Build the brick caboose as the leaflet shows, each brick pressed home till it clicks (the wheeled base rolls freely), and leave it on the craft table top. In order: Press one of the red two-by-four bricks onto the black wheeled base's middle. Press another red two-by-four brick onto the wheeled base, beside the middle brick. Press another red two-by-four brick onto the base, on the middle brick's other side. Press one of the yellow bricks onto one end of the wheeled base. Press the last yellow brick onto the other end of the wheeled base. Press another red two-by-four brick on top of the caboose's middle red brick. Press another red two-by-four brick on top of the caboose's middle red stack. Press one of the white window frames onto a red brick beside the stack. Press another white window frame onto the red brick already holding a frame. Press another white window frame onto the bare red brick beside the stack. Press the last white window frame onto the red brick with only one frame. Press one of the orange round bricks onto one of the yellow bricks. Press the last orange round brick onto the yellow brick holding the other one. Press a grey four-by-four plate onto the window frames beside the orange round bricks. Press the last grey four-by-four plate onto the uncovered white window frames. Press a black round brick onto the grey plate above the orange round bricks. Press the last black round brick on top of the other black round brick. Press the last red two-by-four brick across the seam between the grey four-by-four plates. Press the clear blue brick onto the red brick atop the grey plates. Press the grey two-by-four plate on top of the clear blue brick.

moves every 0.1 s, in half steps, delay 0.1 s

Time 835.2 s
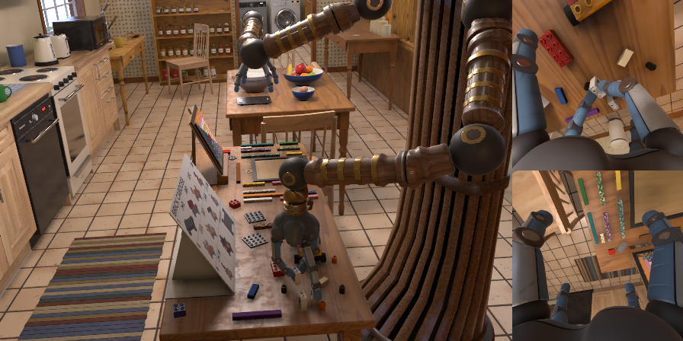C523 R495630809500600500417500444195t500390679i609500679m500609679r391500679e496577706 L517690529500600500594501535010t500515678i626500672m500485678r375500672e611593488

L502474499i494500503r508500504e495490496
L503482500e496494498
Le494496499
Li498500500
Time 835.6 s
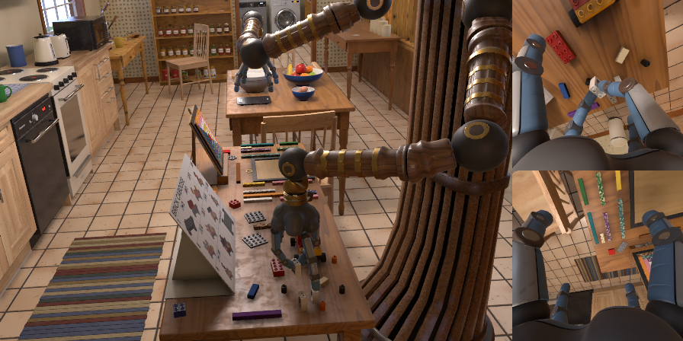C523 R495630809500600500417500444195t500390679i609500679m500609679r391500679e496577706 L518685529500600500594500535010t500515678i619500676m500485678r383500677e611592487

L502498499
Li497500501r501500500
hold
hold
L502486506500502500500
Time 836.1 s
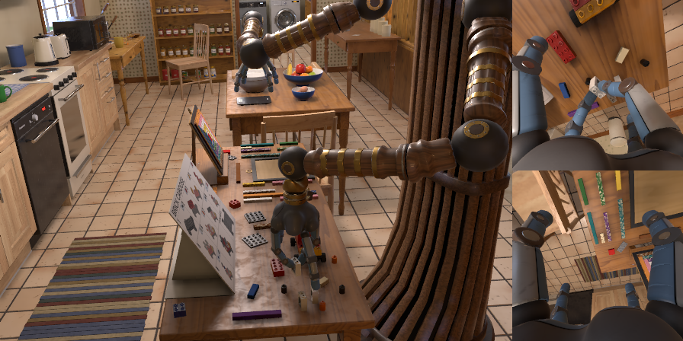C523 R495630809500600500417500444195t500390679i609500679m500609679r391500679e496577706 L517685529500600500594500535010t500515678i616500677m500485678r385500677e611591487

L499474516500506500500
L495468535501508502500
L494468553500510500500
L493468571500514500500e456492514
